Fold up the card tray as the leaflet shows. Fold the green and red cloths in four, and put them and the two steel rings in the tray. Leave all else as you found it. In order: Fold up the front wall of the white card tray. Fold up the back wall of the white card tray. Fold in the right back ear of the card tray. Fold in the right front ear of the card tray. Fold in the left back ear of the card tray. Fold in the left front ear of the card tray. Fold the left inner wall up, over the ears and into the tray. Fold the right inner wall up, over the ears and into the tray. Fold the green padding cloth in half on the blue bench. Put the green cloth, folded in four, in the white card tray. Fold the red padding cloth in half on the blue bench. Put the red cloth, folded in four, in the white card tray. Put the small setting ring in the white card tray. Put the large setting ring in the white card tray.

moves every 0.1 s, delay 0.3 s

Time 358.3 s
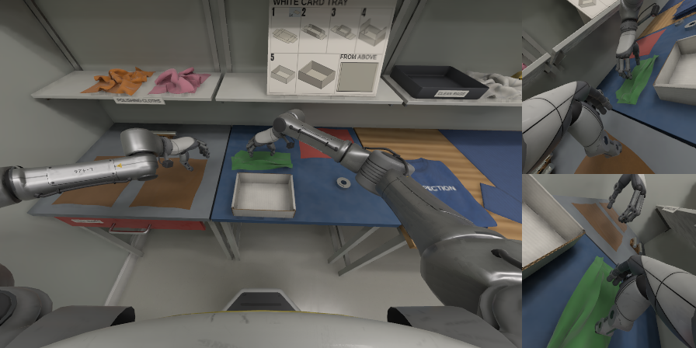C550 R501643401496598518400496504080t511503634i525599636m507599635r489600631e581588324 L437626374510599514443517420064t512489634i525409635m507409635r489409631e356561286 E500550

R496510497
R499509498
R501508498
R501506499r500499500
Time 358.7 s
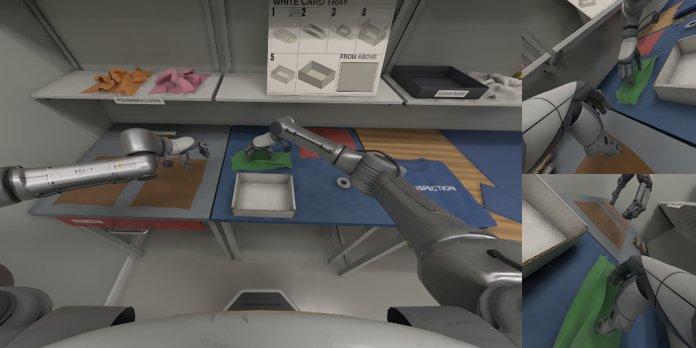C550 R499649400496599516400496504080t511503634i525599636m507599635r489600631e577589324 L437626374510599514443517420064t512489634i525409635m507409635r489409631e356561285 E500550

R501504499t500504500i500498500m500498500r500496500
Rt500509500i500495500m500497500r500495500
R501500499t500510500m500497500r500495500
Rt500507500i500496500m500497500r500496500
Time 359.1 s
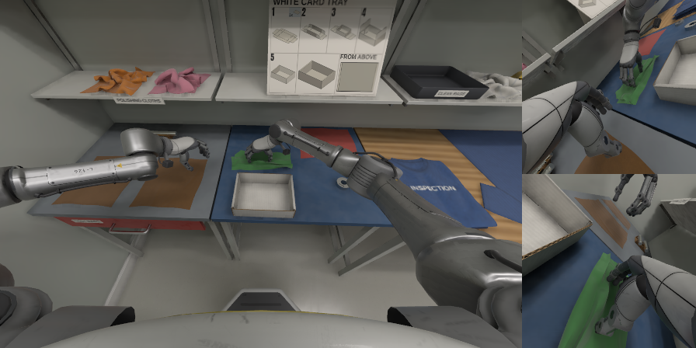C550 R499652400496599516400496504080t511503634i525599636m507599635r489600631e576591323 L437626374510599514443517420064t512489634i525409635m507409635r489409631e356561285 E500550

Rt500504500i500497500m500496500r500495500
Rt500502500r500495500
Rt500504500i500497500m500496500r500496500
Rt501516499i500491500m500494500r500497500
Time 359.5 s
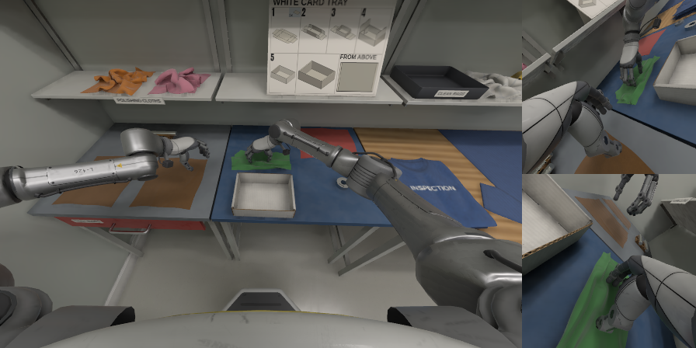C550 R499652401497599516400496504069t512509634i525594636m506596635r489593631e575591324 L437626374510599514443517420064t512489634i525409635m507409635r489409631e356561286 E500550

Rt502528496i499485499m500491499r500498500
Rt503534493i499481497m500488498r500496500
Rt502529492i499481496m500486497r500493500
R501500498500500500500t501519494i500483496m500486498r500491500
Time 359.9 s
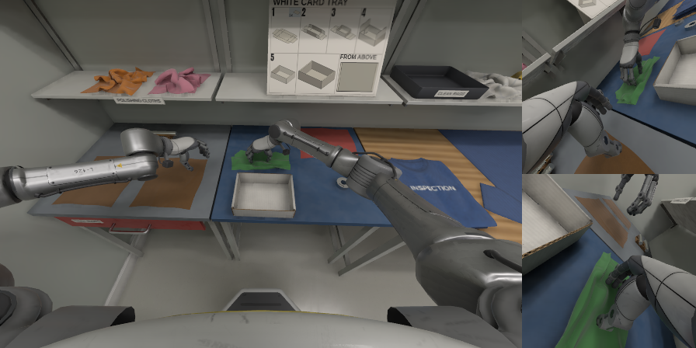C550 R499652401497599516400496504056t513516634i525587636m506589635r489588631e575591324 L437626374510599514443517420064t512489634i525409635m507409635r489409631e356561286 E500550

Rt499511497i500488498m500488499r500489500
Rt499507499i500492499m500491500r500489500
R501498499t499506499i499492499m500493500r500489500
Rt498503500i499493499r500491500
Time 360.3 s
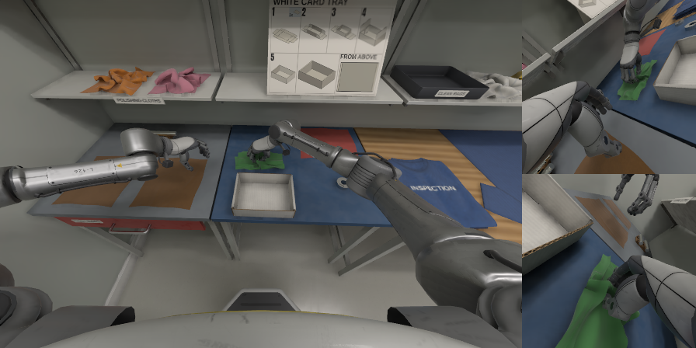C550 R499653400497599516400496504004t519549627i524565632m506573633r489580631e575591323 L437626374510599514443517420064t512489634i525409635m507409635r489409631e357561285 E500550

Rt498498502i500496500m500497501r500493500
Rt498495503i500497500r500495500
Rt498494503i500499501r500496500
Rt498494502r500497500
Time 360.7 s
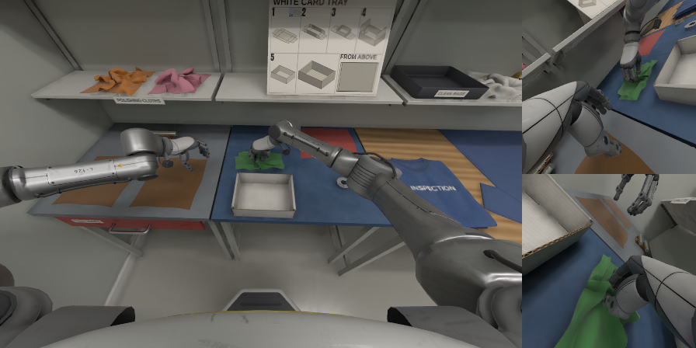C550 R499653400497599516400496504001t519549628i524564633m507567633r489568632e576591323 L437626374510599514443517420064t512489634i525409635m507409635r489409631e356561286 E500550

Rt498495502i501501501r500497500
Rm500500501
Rt499497502i501502501
Rt499497501r500499500
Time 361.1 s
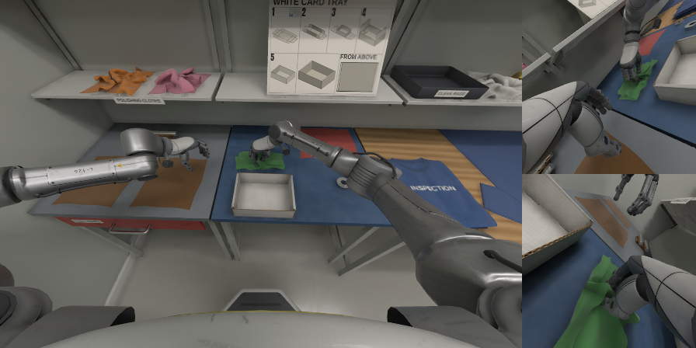C550 R499652400497599516400496504005t517542632i524563634m506565634r489563632e576591323 L437626374510599514443517420064t512489634i525409635m507409635r489409631e357561286 E500550

Ri500501500m500499500r500498500
hold
Rm500499500
hold
Ri500500501
hold
Rt500501500i500499500m500499500
R501500499t501511497i499494498m500496499
Rt502522491i498488495m500493497
R501499499t503528487i498484493m500491496r500499500
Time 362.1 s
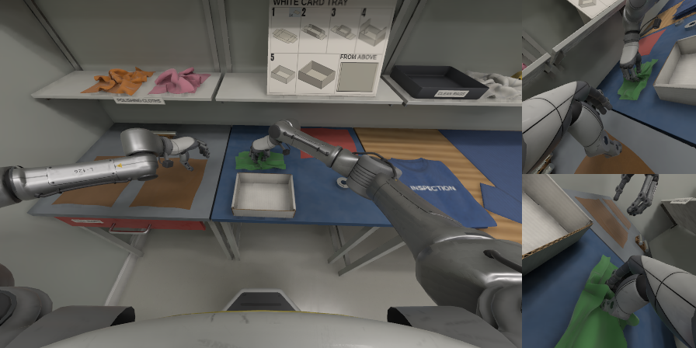C550 R499652400497599516400496504009t517538634i525563635m506564635r489559632e576591324 L437626374510599514443517420064t512489634i525409635m507409635r489409631e357561286 E500550

Rt502525488i498486494
Rt502524489
Rt502525488r500499500
Rt502525488m499491496
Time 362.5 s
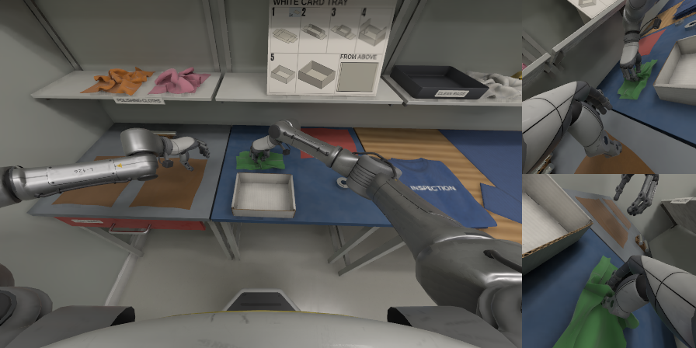C550 R499652400497599516400496504000t518544632i524559634m507561634r489559632e575591323 L437626374510599514443517420064t512489634i525409635m507409635r489409631e357561285 E500550

Rt502525488i499485494r500498500
Rt502525488
Rt503525488i498485494
Rt503526488m499490496
Rt503526488
Rt503526488
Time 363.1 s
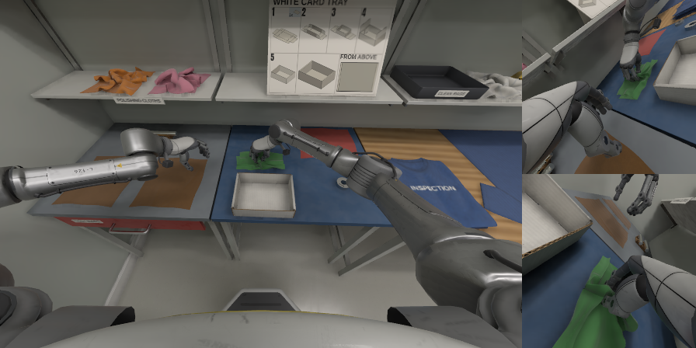C550 R499652400497599516400496504000t518544632i525559634m507562635r489557632e576591323 L437626374510599514443517420064t512489634i525409635m507409635r489409631e356561285 E500550

Rt503526488i497485494r500499499
Rt503526488
Rt503526488
Rt503527487i499484493m500490496r500499500
R501497498t503527487
R501490497t503527487
R501482497500500501500t503527487m499489495
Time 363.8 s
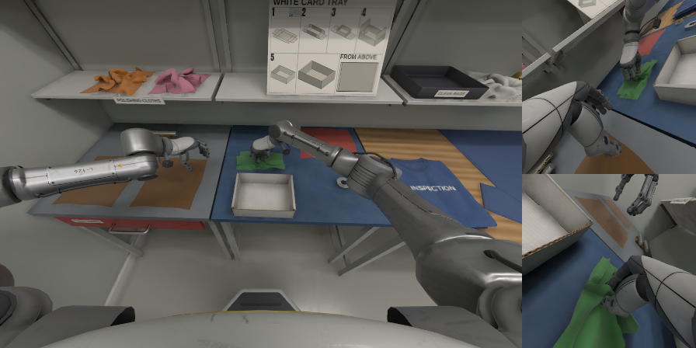C550 R499652400497599516400496504000t518544633i523560635m506561635r489556631e576591323 L437626374510599514443517420064t512489634i525409635m507409635r489409631e356561286 E500550

R501478496t503527487i496484493r500499500
R501478496500500502500t503527487
R501478496t503527487
R500479496t503527487e505490503
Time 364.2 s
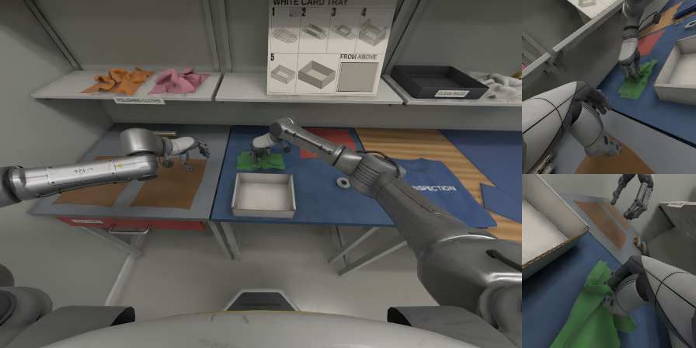C550 R499647400496599516400495504000t518544633i526559635m507562636r489555631e577590323 L437626374510599514443517420064t512489634i525409635m507409635r489409631e356561285 E500550

R501479495499500501500t503527487e505489504
R501479494499500502500t503527487
R501478494498500503500t503527487
R502479494t503527487
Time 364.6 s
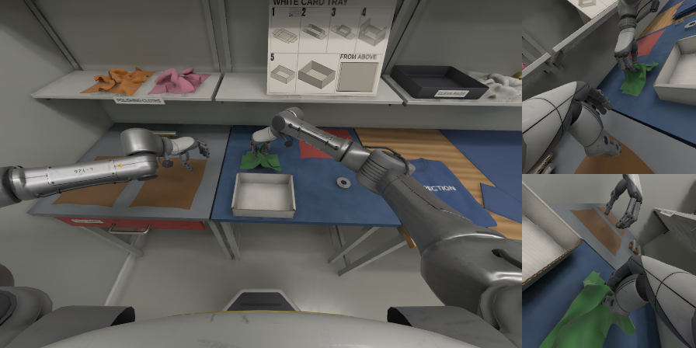C550 R498638398495599516400494504000t518544633i525559635m507562636r489555631e581587324 L437626374510599514443517420064t512489634i525409635m507409635r489409631e356561285 E500550

R501479494498499502500t503527487
R501479494499499502500t503527487
R501479494499500502500t503527487
R501479494498500502500t503527487
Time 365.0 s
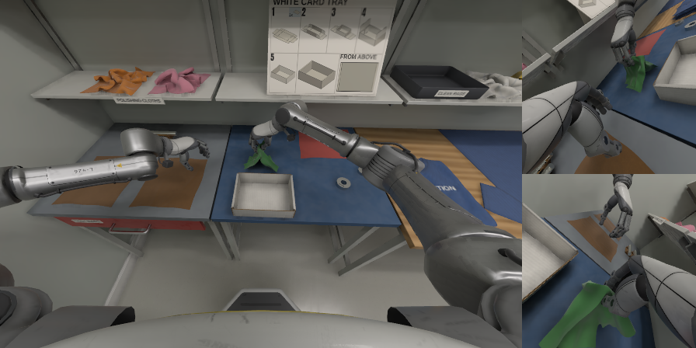C550 R499630396492599514400491504000t518544633i525559635m507562636r489555631e585584324 L437626374510599514443517420064t512489634i525409635m507409635r489409631e356561285 E500550

R501479494498500502500t503527487m499488495
R501481494499500502500t503527487
R501488496t503527487
Rt503527487
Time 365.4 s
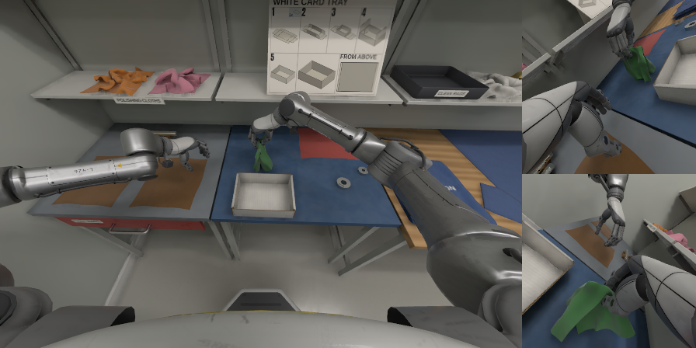C550 R498621394489599512401488504000t518544633i525559635m507562636r489555631e587581325 L437626374510599514443517420064t512489634i525409635m507409635r489409631e356561285 E500550

Rt503527487
Rt503527487
Rt503527487
Rt503527487
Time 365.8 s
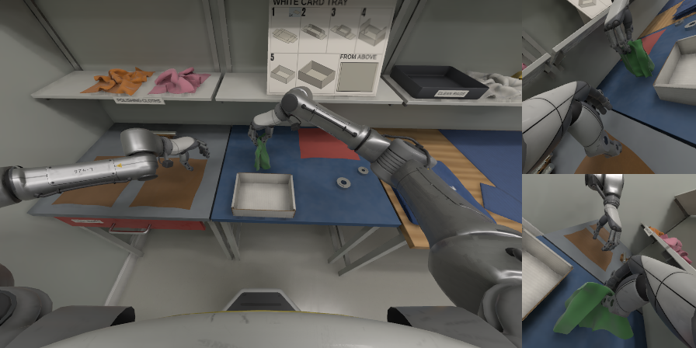C550 R498617393487599511401487504000t518544633i525559635m506561636r489555631e589580325 L437626374510599514443517420064t512489634i525409635m507409635r489409631e356561286 E500550

Rt503527487
Rt503527487
Rt503527487
Rt503527487
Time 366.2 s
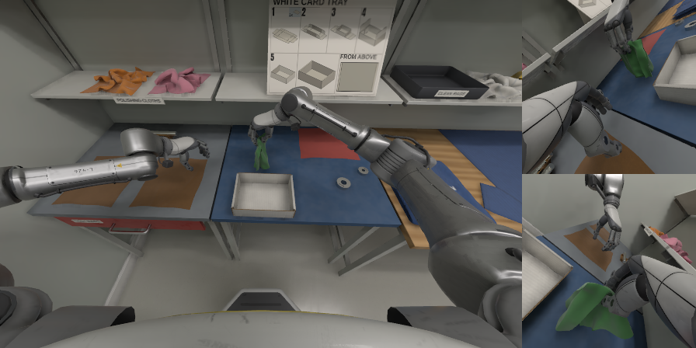C550 R498617393487599511401487504000t518544633i525559635m506561636r489555631e589580325 L437626374510599514443517420064t512489634i525409635m507409635r489409631e356561285 E500550

Rt503527487
Rt503527487
Rt503527487
Rt503527487
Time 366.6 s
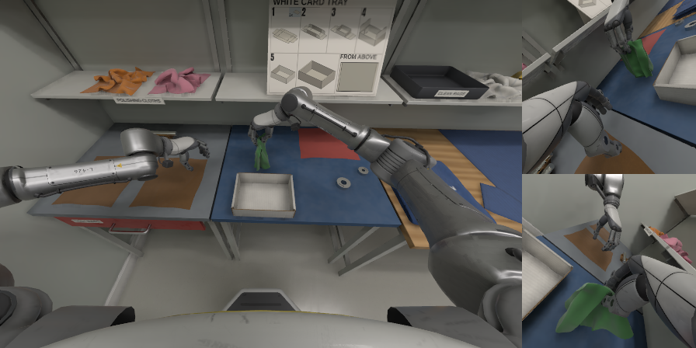C550 R498617393487599511401487504000t518544633i525559635m506561636r489555631e589580325 L437626374510599514443517420064t512489634i525409635m507409635r489409631e356561285 E500550

Rt503527487
Rt503527487
Rt503527487
Rt503527487
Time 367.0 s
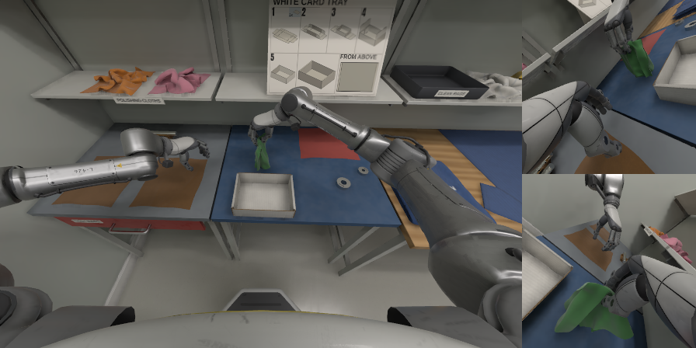C550 R498617393487599511401487504000t518544633i525559635m506561636r489555631e589580325 L437626374510599514443517420064t512489634i525409635m507409635r489409631e356561285 E500550

Rt503527487
Rt503527487
Rt503527487
Rt503527487
Rt503527487
Rt503527487
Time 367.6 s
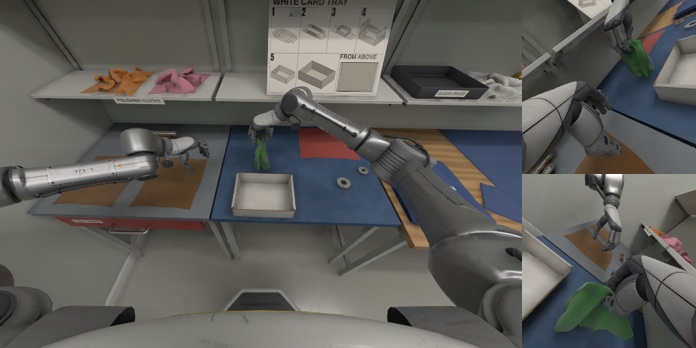C550 R498617393487599511401487504000t518544633i525559635m506561636r489555631e589580325 L437626374510599514443517420064t512489634i525409635m507409635r489409631e356561285 E500550

R500492496499500501500t503527487
R498481493498500503500t503527487
R496474490497499504500t503527487
R495473489497499504500t503527487
R493476487497500504500t503527487
R490481484497500504500t503527487
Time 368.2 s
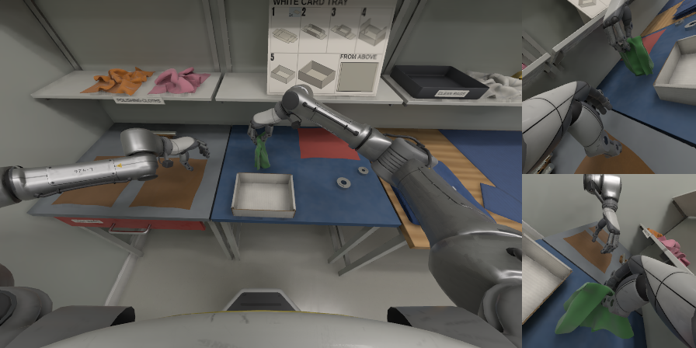C550 R498614392485598510401485504000t518544633i525559635m506561636r489555631e589579325 L437626374510599514443517420064t512489634i525409635m507409635r489409631e356561285 E500550

R487487481498499504500t503527487
R485493479499499504500t503527487e500503499
R484497477498500504500t503527487
R484498477498500503500t503527487
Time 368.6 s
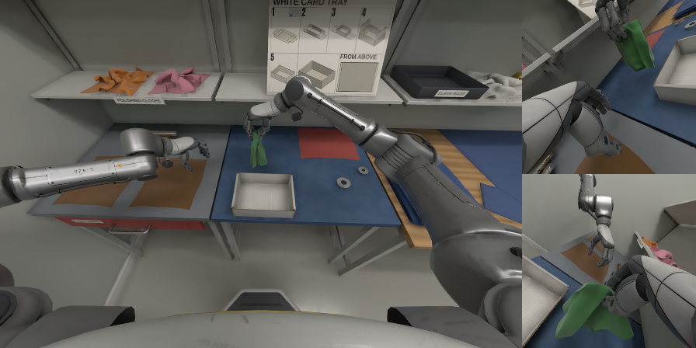C550 R494604386480598506402480504000t518544633i525559635m506561636r489555631e590577325 L437626374510599514443517420064t512489634i525409635m507409635r489409631e356561285 E500550

R484498477499499503500t503527487
R484498477499499504500t503527487
R483498477498499504500t503527487
R483499477498500503500t503527487
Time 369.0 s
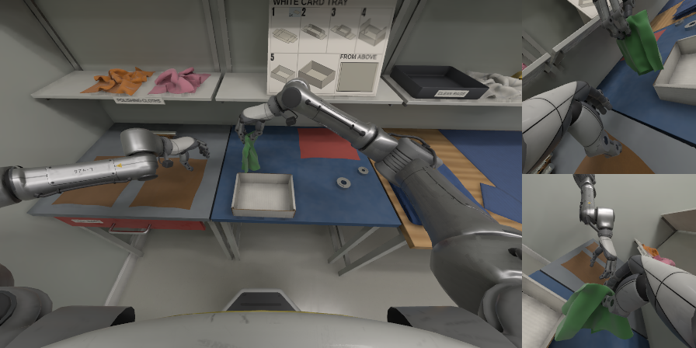C550 R486602377475597503403475504000t518544633i525559635m506561636r489555631e591579325 L437626374510599514443517420064t512489634i525409635m507409635r489409631e356561286 E500550

R483499477499500503500t503527487
R484500476500500503500t503527487
R485501476500500503500t503527487
R485501476500500503500t503527487
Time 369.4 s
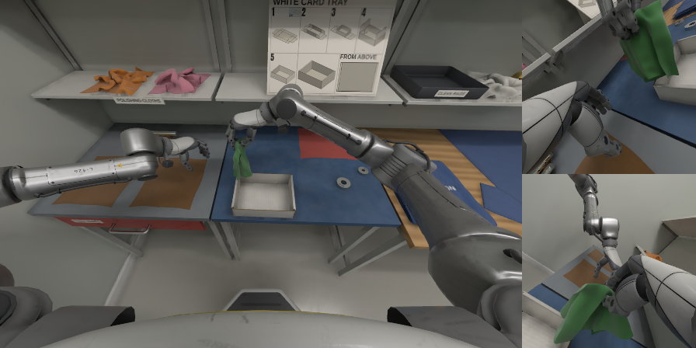C550 R479602368471596501405471504000t518544633i525559635m506561636r489555631e589582324 L437626374510599514443517420064t512489634i525409635m507409635r489409631e356561286 E500550

R484501477500500503500t503527487
R484501477500500503500t503527487
R485505478500499503500t503527487
R487511479t503527487
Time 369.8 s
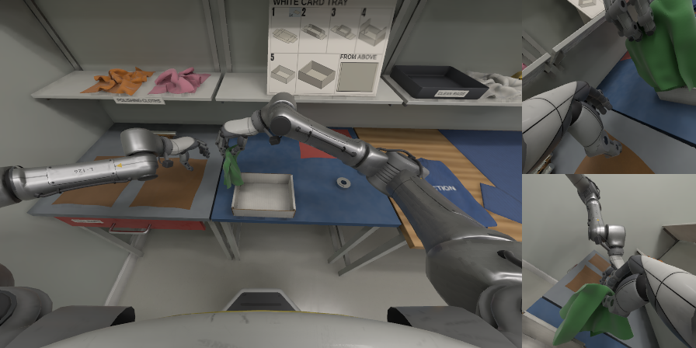C550 R471602358467594501406467504000t518544633i525559635m506561636r489555631e588587322 L437626374510599514443517420064t512489634i525409635m507409635r489409631e356561286 E500550

R491518484500500501500t503527487
R496523490t503527487
R499519495t503527487
Rt503527487
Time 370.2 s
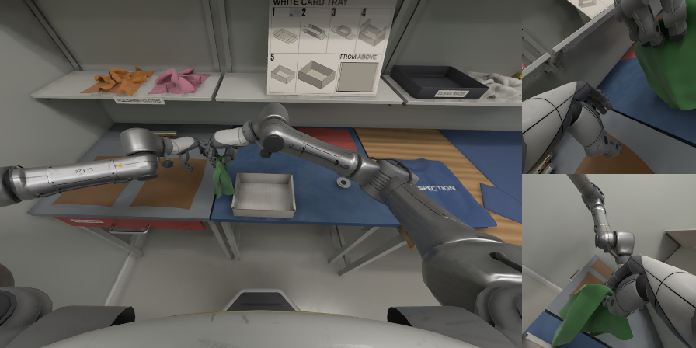C550 R464605350464593501407464503000t518544633i525559635m506562636r489555631e584593320 L437626374510599514443517420064t512489634i525409635m507409635r489409631e357561286 E500550

R501501499t503527487
Rt503527487
Rt503527487
Rt503527487
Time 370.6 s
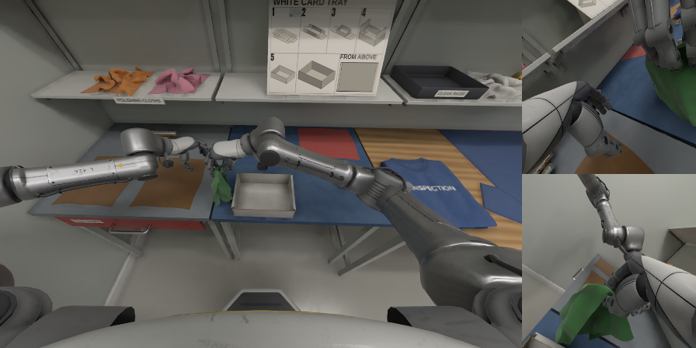C550 R463612347463593501407463504000t518544633i525559635m506562636r489555631e584598318 L437626374510599514443517420064t512489634i525409635m507409635r489409631e357561286 E500550

Rt503527487
R502499500t503527487
Rt503527487
Rt503527487
Rt503527487
Rt503527487
Rt503527487
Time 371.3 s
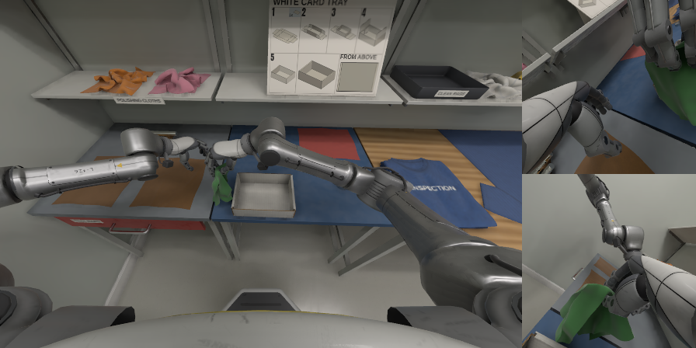C550 R463612347463593501407463504000t518544633i525559635m506562636r489555631e584598318 L437626374510599514443517420064t512489634i525409635m507409635r489409631e357561286 E500550

R502501499t503527487
R505507499t503527487
R508513499t503527487
R510516499t503527487
R511515499500501500500t503527487
R514512498t503527487
